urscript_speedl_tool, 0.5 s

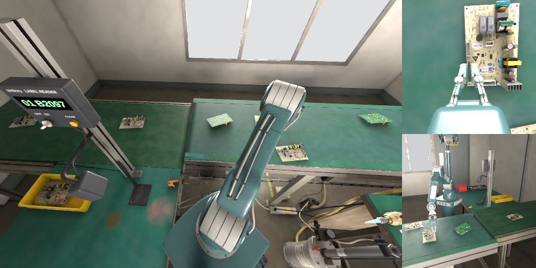R 363 704 648, 6 84 54, 100 0 -10, 6. Base. Camera 1478, 0 77 64, 100 0 0

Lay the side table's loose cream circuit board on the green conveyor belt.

speedl(in_tool([-0.005, 0.000, 0.009, 0.00, 0.00, 0.01]), a=5)
rq_move(255)
set_base([0.000, 0.000, 0.000])
